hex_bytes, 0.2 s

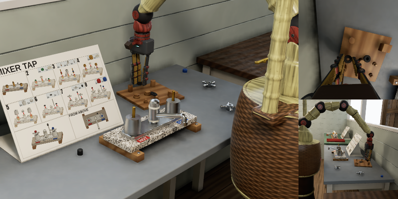R -3 751 1922, 1 100 0, 79 0 -61, 27. Base. Camera 810, 2 40 92, 100 -4 0

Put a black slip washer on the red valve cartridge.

7F88095C9800800800FF0800800800
